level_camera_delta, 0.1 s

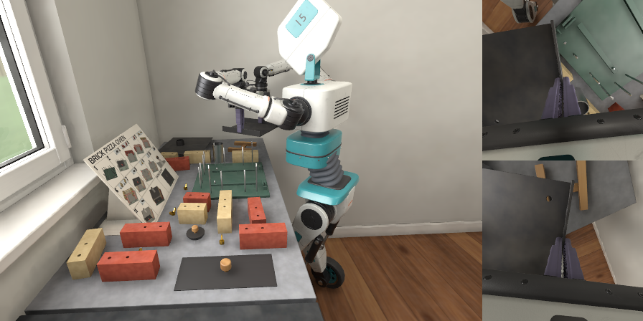R 100 341 1433, -1 100 0, 54 0 84, 5. L -15 340 1254, 0 100 0, -54 0 -84, 5. Base. Camera 521, -1 37 93, 100 3 0

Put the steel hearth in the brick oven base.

R519500462499507499496 L507500469499508499495 B500500500
